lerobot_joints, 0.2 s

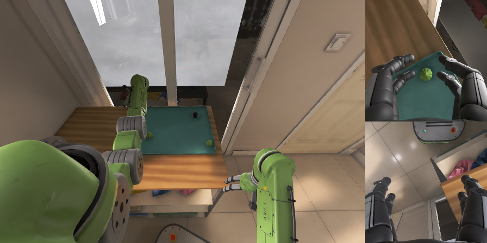R joints -15 -51 95 75 105 165 30, 369 -120 60, 0 0 -100, 0 100 0, 126, tips 18 -74 147, 18 74 147, -18 74 147, -18 -74 147. L joints 32 50 20 30 124 97 -65, 607 654 78, 4 55 -84, 100 -7 0, 44, tips 18 30 146, 18 -30 147, -18 -30 147, -18 30 147. Torso joints 636. Base. Head 25 46. Camera 106 36 664, 63 29 -72, 42 -91 0
{"right_j1.pos": -15.0, "right_j2.pos": -51.0, "right_j3.pos": 94.7, "right_j4.pos": 74.6, "right_j5.pos": 105.2, "right_j6.pos": 164.6, "right_j7.pos": 30.1, "right_grip.pos": 100, "right_thumb_x.pos": 18.4, "right_thumb_y.pos": -73.8, "right_thumb_z.pos": 146.7, "right_index_x.pos": 18.4, "right_index_y.pos": 73.7, "right_index_z.pos": 146.7, "right_middle_x.pos": -18.4, "right_middle_y.pos": 73.7, "right_middle_z.pos": 146.7, "right_ring_x.pos": -18.4, "right_ring_y.pos": -73.6, "right_ring_z.pos": 146.7, "left_j1.pos": 31.6, "left_j2.pos": 50.1, "left_j3.pos": 20.1, "left_j4.pos": 30.2, "left_j5.pos": 123.8, "left_j6.pos": 96.7, "left_j7.pos": -65.0, "left_grip.pos": 35, "left_thumb_x.pos": 18.4, "left_thumb_y.pos": 30.2, "left_thumb_z.pos": 146.5, "left_index_x.pos": 18.4, "left_index_y.pos": -30.3, "left_index_z.pos": 146.9, "left_middle_x.pos": -18.4, "left_middle_y.pos": -30.5, "left_middle_z.pos": 146.7, "left_ring_x.pos": -18.4, "left_ring_y.pos": 30.4, "left_ring_z.pos": 146.6, "t1.pos": 635.8, "forward.pos": 0.0, "left.pos": 0.0, "turn_left.pos": 0.0, "pan.pos": 25.0, "tilt.pos": 45.8}

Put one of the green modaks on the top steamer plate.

{"right_j1.pos": -15.0, "right_j2.pos": -51.0, "right_j3.pos": 94.7, "right_j4.pos": 74.5, "right_j5.pos": 105.2, "right_j6.pos": 164.6, "right_j7.pos": 30.2, "right_grip.pos": 100, "right_thumb_x.pos": 18.4, "right_thumb_y.pos": -73.8, "right_thumb_z.pos": 146.7, "right_index_x.pos": 18.4, "right_index_y.pos": 73.6, "right_index_z.pos": 146.7, "right_middle_x.pos": -18.4, "right_middle_y.pos": 73.6, "right_middle_z.pos": 146.7, "right_ring_x.pos": -18.4, "right_ring_y.pos": -73.6, "right_ring_z.pos": 146.7, "left_j1.pos": 31.5, "left_j2.pos": 50.0, "left_j3.pos": 19.2, "left_j4.pos": 30.2, "left_j5.pos": 124.2, "left_j6.pos": 95.5, "left_j7.pos": -63.9, "left_grip.pos": 35, "left_thumb_x.pos": 18.4, "left_thumb_y.pos": 30.3, "left_thumb_z.pos": 146.5, "left_index_x.pos": 18.4, "left_index_y.pos": -30.3, "left_index_z.pos": 146.8, "left_middle_x.pos": -18.4, "left_middle_y.pos": -30.3, "left_middle_z.pos": 146.7, "left_ring_x.pos": -18.4, "left_ring_y.pos": 30.7, "left_ring_z.pos": 146.6, "t1.pos": 635.7, "forward.pos": 0.0, "left.pos": 0.1, "turn_left.pos": 0.0, "pan.pos": 24.9, "tilt.pos": 45.8}
